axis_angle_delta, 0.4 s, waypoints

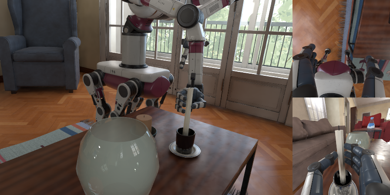R 684 -437 176, 36 -93 4, -93 -36 1, 14, tips 0 -17 145, 23 15 146, 0 14 146, -23 14 146. L 459 -35 248, 0 0 -100, 0 -100 0, 126, tips 0 76 145, 23 -74 147, 0 -74 147, -23 -74 147. Camera 1004 -1091 424, -59 75 -31, 78 63 5

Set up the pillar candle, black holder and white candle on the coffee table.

right position: 0.0 0.0 -4.5; rotation: -0.01 -0.08 1.00 0.5; gripper: 0.0; thumb: 0.0 1.0 -0.3; index: 0.0 -0.6 -0.2; middle: 0.0 -0.6 -0.2; ring: 0.0 -0.6 -0.2
left position: 0.0 0.0 0.0
